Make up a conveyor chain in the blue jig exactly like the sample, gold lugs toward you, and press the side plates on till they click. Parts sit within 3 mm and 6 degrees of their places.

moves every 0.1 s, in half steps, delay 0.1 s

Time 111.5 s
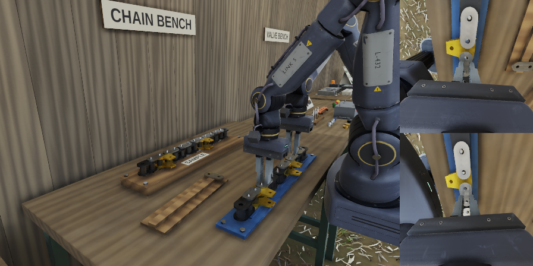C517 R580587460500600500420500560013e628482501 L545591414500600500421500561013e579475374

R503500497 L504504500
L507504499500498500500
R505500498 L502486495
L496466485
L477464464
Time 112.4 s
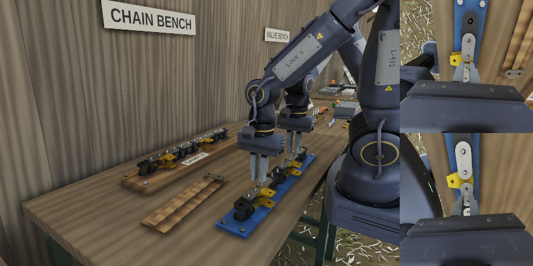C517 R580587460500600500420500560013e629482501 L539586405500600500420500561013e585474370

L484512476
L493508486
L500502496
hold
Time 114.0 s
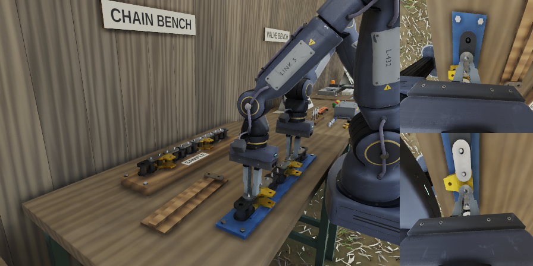C517 R580591460499600500421499561013e625483500 L534591399500600500420500561013e579474373

R497484492 L499480508500506500500
R490464483 L490460522502518501526
R478464466 L474464545502538501500
R465478450500500500500 L459482567500554500500
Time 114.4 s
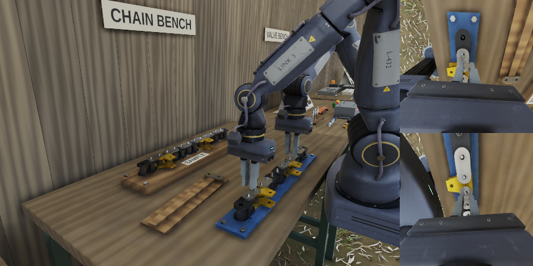C517 R578587457500600500421500561013e626483500 L532586402500600500426500567013e582475372

R461494446 L454498576500564500500
R465500452 L457500573500566500500
R476506465 L462498566500566500500
R486512476 L463498564502566501500
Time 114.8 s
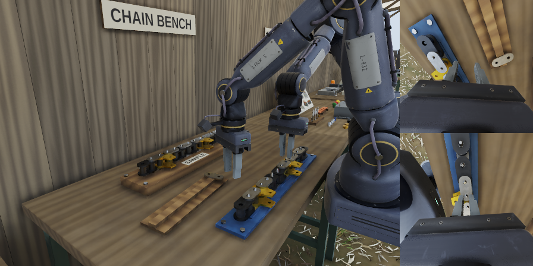C517 R570586447501600500421500561013e619485493 L522586418501600500465500594039e571477378

R496510489 L463498564502566501500
L463500564499566502500
R502500501 L462506566501564503500
L464514561502558501500
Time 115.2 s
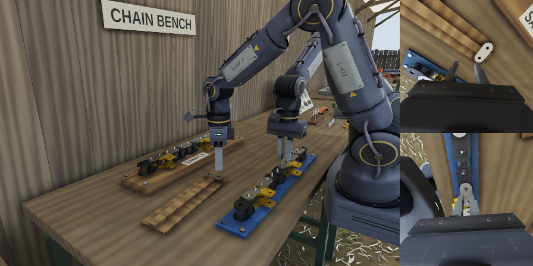C517 R569587445500600500421500561013e616487491 L514586432500600500513500599039e560481385

L468524552500552500500
L477534542500544500500
L486538527501532503500
L495536511501522503500
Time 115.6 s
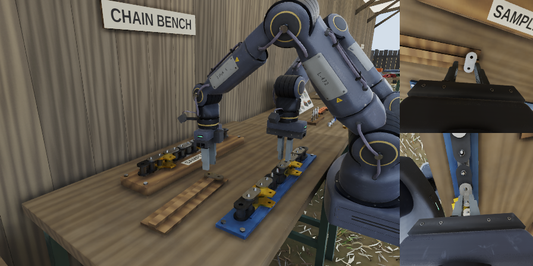C517 R568587445500600500421500561013e616487491 L508591441501600500545500589039e550488393

L500522504500512500500
L502506501500504500500
hold
hold
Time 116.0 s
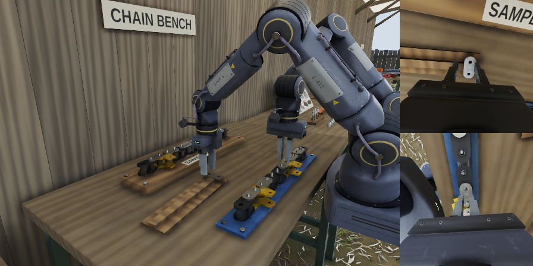C517 R568587445500600500421500561013e616487491 L507596443500600500554500584039e547491394

R504510502 L509504508
R504522502 L513510515
R504528502 L510512511
R502526501 L505512504
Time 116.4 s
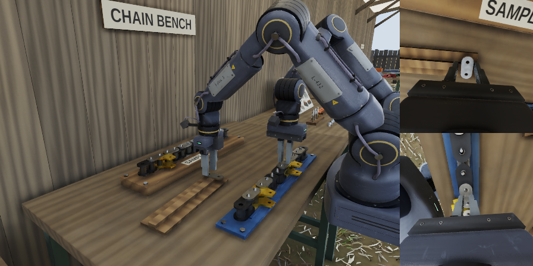C517 R569590445500600500421500561013e615487491 L508597445500600500554500584039e547491395

R503522499 L504512502
R500528500500498500500 L502512501e489508500
R500530500 L500508500
R500528500 L500504500500502500462
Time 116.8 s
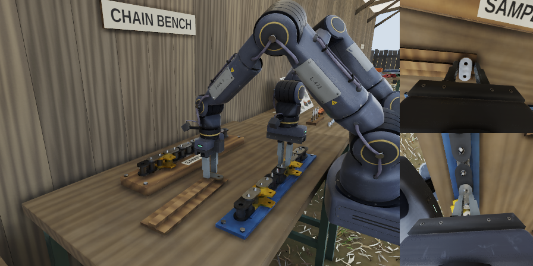C517 R569591445500600500420500561013e614488491 L508600445500600500554500584039e545492396

R502518501 L500502500
R502502501
R505474504
R507446514
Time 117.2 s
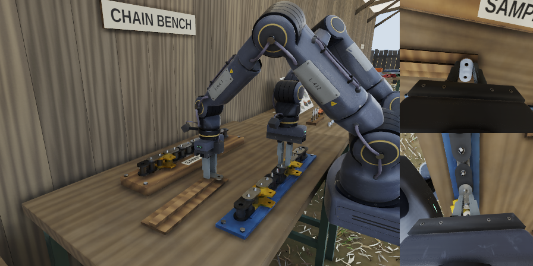C517 R569591445501600500420500560013e614488491 L508600445500600500555500584031e545492396

R519430541499500502500
R534438572
R544460594
R545480605 L504494500500496500500
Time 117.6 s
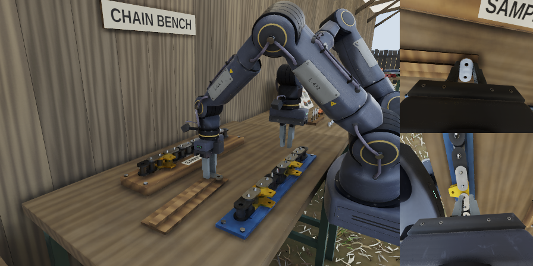C517 R573578456500600500420500560013e625482497 L508600445500600500555500584031e545492396

R546494608 L512466497500482500500
R548498609 L523438493500464500500
R550500609 L547430483500446500500
R547500606 L566442474500434500500
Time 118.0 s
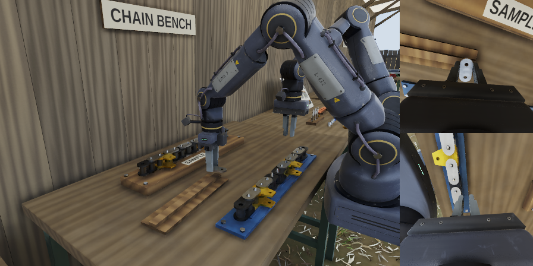C517 R582577476500600500420500560013e642478507 L510594444500600500543500590031e549488394

R547500606 L577460468500428500500
R547500606 L582476468500426500500
R546500608 L584488467500424500500
R546500608 L584494467500424500500
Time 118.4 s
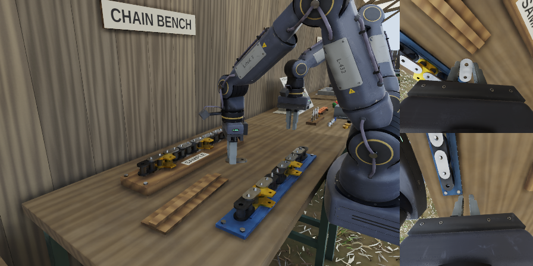C517 R591577499500600499420500560013e657477510 L525585438499600500494499600031e563479388

R544500604 L583498466501426498500
R542500597 L582500468499430497500
R537498584 L579500469499438497500
R531502568 L571502472500448500500
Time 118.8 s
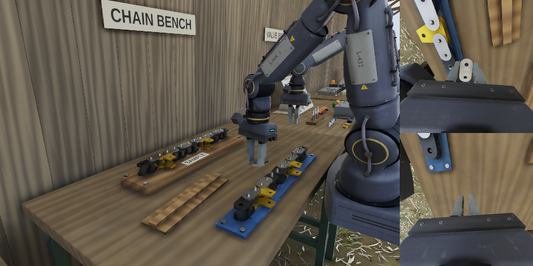C517 R602577523500600499420500560013e666477511 L545585431500600500439500579031e575474381

R520510548 L554510478500462500500
R514520532 L536518483500472500500
R507514514 L517514492
L505506498500496500500
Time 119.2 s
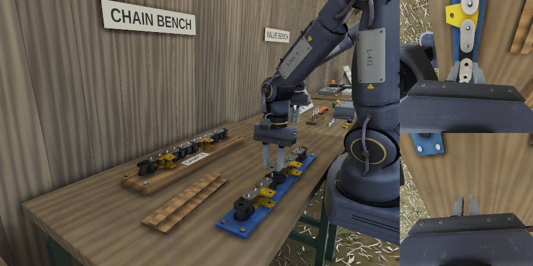C517 R605579532500600499420500560013e668478512 L554587427500600500421500562031e580473377

L503500499
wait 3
L501500498
R499500497 L499500497
hold
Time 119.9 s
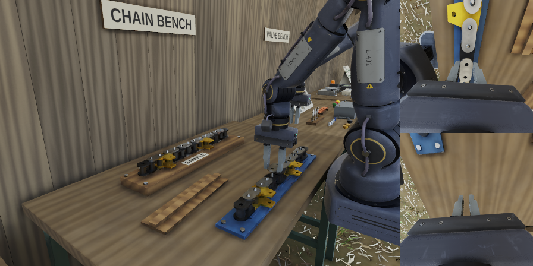C517 R606580533500600500420500560013e668478512 L555588427500600500420500560031e580473377

hold
hold
L503506499
L503514499
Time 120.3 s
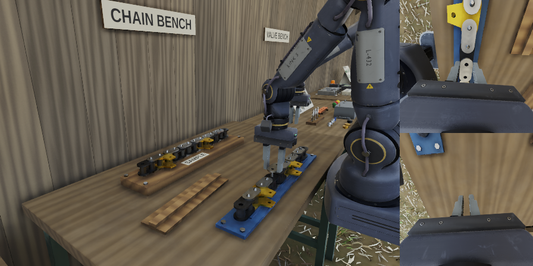C517 R605580533500600500420500560013e668478513 L555588426500600500420500560031e580473377

L503516499
L503514499
L501512498
L501510498500500500510
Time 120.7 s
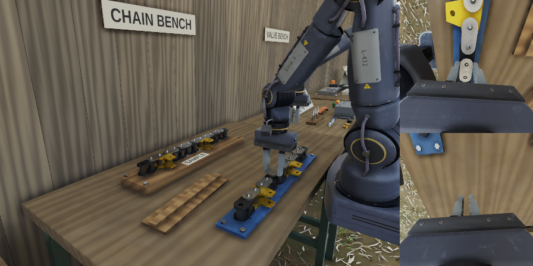C517 R605580533500600500420500560013e668478513 L555591426500600500420500560031e578473380

hold
hold
hold
hold
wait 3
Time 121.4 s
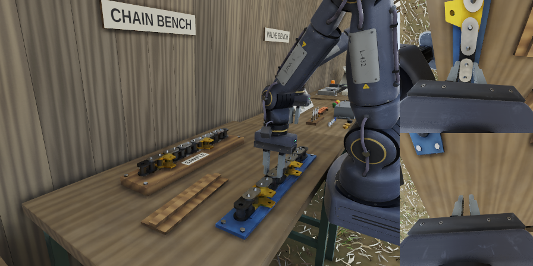C517 R606580533500600500420500560013e668478513 L555592426500600500420500560035e577474381

L503498499
L504480502
L505466504500500500472
R503498499 L509472508
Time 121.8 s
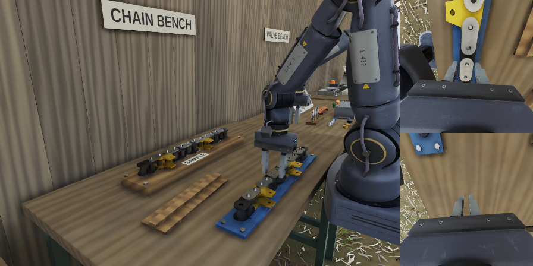C517 R605580533500600500420500560013e668478512 L555592426500600500420500560041e578473380

L513488515501500498500
L512496512
hold
hold
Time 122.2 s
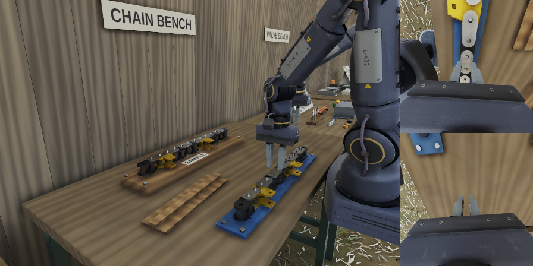C517 R606580533500600500420500560013e668478513 L557587429500600500420500560022e579473378

hold
hold
hold
R501470498500500500540 L500512500
R501442498500500500540 L500524500501498503500
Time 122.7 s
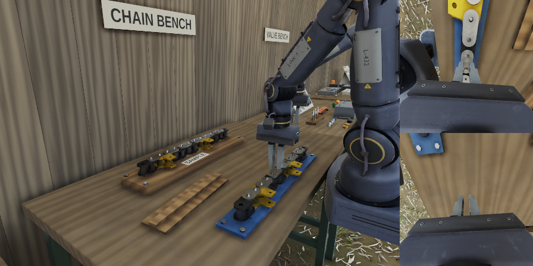C517 R606580533500600500420500560013e668478512 L557587429501600500420500560013e579473378

R501436498500500500540 L501528498
R501450498500500500540 L501524498
R501470498500500500540 L501522498
R500490500500500500540 L501528498
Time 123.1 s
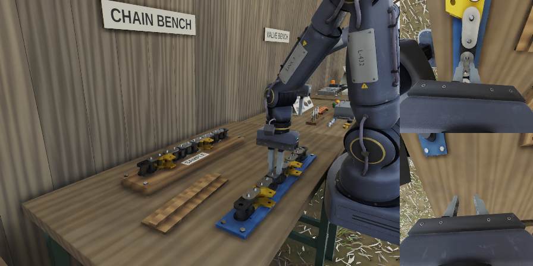C517 R606568533500600500420500560044e672476508 L557591429499600500420499560013e576473381

R500500500500500500540 L501530498
R498500499500500500538 L499528497
R498500499 L499518497
L501504498
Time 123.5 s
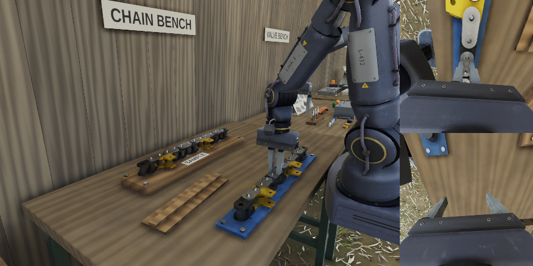C517 R606568533500600500420500560101e672476508 L557591429499600500420499560013e576473382

L501480498500500500500
L501454498500500500540
L501430498502500501540
L503422499502500501540
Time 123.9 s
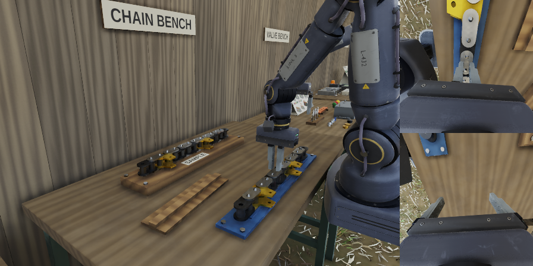C517 R605568533500600500420500560110e672476508 L557587429500600500420500560013e579473378

L503428499500500500540
L501442498498500499540
L501452498500500500540
L503462499500500500540
